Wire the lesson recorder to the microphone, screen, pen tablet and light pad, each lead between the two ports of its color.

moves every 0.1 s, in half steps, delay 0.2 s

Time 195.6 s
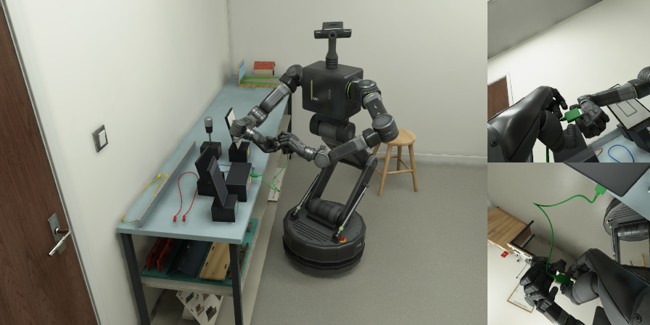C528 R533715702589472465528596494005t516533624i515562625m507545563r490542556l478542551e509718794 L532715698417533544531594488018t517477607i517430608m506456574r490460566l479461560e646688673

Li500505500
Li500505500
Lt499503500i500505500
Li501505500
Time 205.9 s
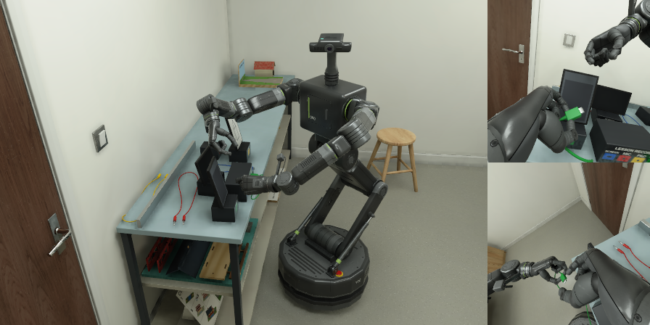C528 R480686633579553469442546433017t515524624i515569625m507544574r490540566l478539559e489682730 L492720621467556576594523524005t518468607i518441608m506455563r490457556l478458551e595662606

R494502497491498513500 L494510542514468482500
R493504497494498511500 L497502538509466483500
R493504497494498511500 L503500537505466483500
R494504497494498511500 L510496533501464482500
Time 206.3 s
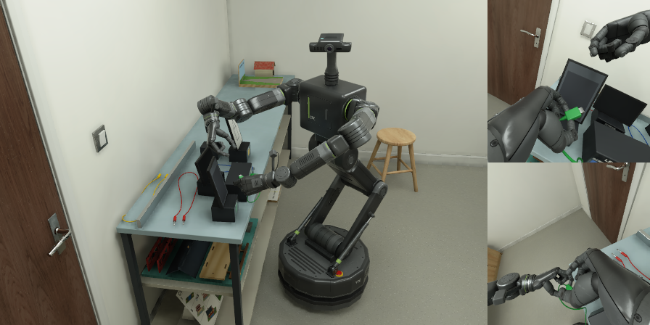C528 R477688632574559467440536429017t515524624i515569625m507544574r490540566l478539559e489683730 L488724630457552574588504548005t518468607i518441608m506455563r490457556l478458551e598663605

R494504497493498513500 L515494525497464483500
R493504497493498513500 L518490514495464483500
R493504497493498513500 L518486510493464484500
R492504498492498511500 L521488506489464484500e494498501
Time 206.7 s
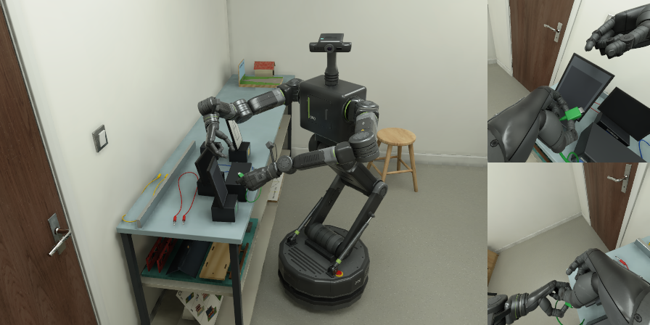C528 R476689630569564466438528427017t515524624i515569625m507544574r490540566l478539559e489684730 L490724636447557562573494568005t518468607i518441608m506455563r490457556l478458551e607678602

R492504498492498511500 L524494503487466483500
R492504498494498511500 L523502496487468481500
R493502497493498513500 L526512491485468481500
R494504497493498513500 L525528487484470479500
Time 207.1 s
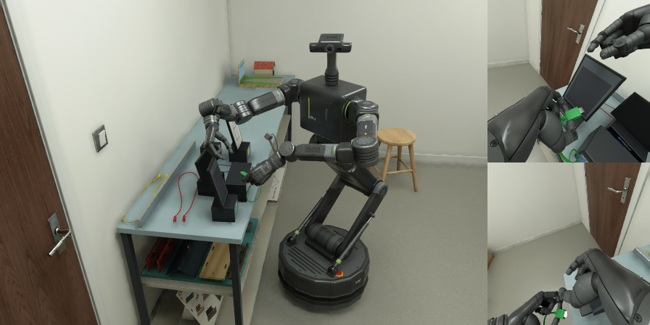C528 R474691629565567464437520425017t515524624i515569625m507544574r490540566l478539559e489686731 L494723636441568544553491584005t518468607i518441608m506455563r490457556l478458551e605678602

R494506497493496513500 L521542484482472478500
R493506497494496511500 L516564481482474478500
R493506497494498511500 L510584482483476480500
R493504497494498511500 L503598484485480483500
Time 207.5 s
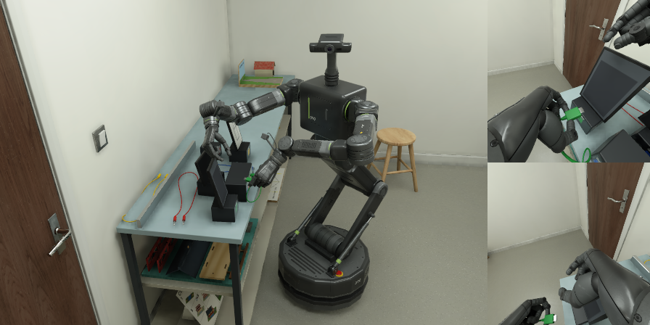C528 R472692628559571462438510422017t515524624i515569625m507544574r490540566l478539559e489688731 L499730631445580524533495594005t518468607i518441608m506455563r490457556l478458551e599678604

R494504497494498511500 L494600487487482485500e448540529
R496502499494498509500 L493584493490488490500
R498502500495498507500 L492560498493492493500
L498530500
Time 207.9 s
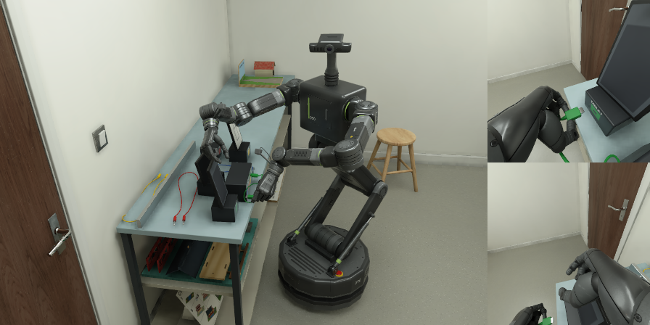C528 R470694627554574460438503421017t515524624i515569625m507544574r490540566l478539559e489689732 L499751627452588508520501598005t518468607i518441608m506455563r490457556l478458551e589686609

R502498500500500502500
L502500500
hold
hold
